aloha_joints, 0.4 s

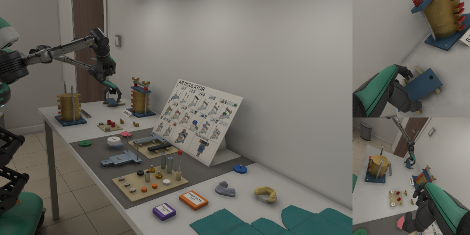R joints 127 40 -93 63 130 -85 -51, 605 -180 263, -1 1 -100, 20 98 1, 26, tips 17 18 107, 16 76 107, 6 44 74, -10 40 66, -22 39 59. L joints 126 62 -123 90 70 -50 49, 642 377 36, 0 5 -100, -98 -19 0, 67, tips 15 -6 125, 24 -88 125, 6 -88 125, -10 -40 66, -21 -39 60. Torso joints 153. Base. Camera 650 -1449 513, 22 93 -31, 98 -21 6
[2.196, 1.082, -2.146, 1.579, 1.222, -0.871, 0.853, 0.70, 0.015, -0.006, 0.125, 0.024, -0.088, 0.125, 0.006, -0.088, 0.125, -0.010, -0.040, 0.066, -0.021, -0.039, 0.060, 2.210, 0.699, -1.621, 1.095, 2.277, -1.487, -0.888, 0.27, 0.017, 0.018, 0.107, 0.016, 0.076, 0.107, 0.006, 0.044, 0.074, -0.010, 0.040, 0.066, -0.022, 0.039, 0.059, 0.153, 0.000, 0.000, 0.000]

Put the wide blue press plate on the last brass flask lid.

[2.178, 1.082, -2.148, 1.578, 1.206, -0.855, 0.866, 0.70, 0.015, -0.006, 0.125, 0.024, -0.088, 0.125, 0.006, -0.089, 0.125, -0.010, -0.040, 0.067, -0.021, -0.039, 0.059, 2.210, 0.699, -1.621, 1.096, 2.277, -1.487, -0.888, 0.28, 0.017, 0.019, 0.107, 0.016, 0.076, 0.107, 0.006, 0.044, 0.074, -0.010, 0.040, 0.066, -0.021, 0.039, 0.059, 0.153, 0.000, 0.000, 0.000]
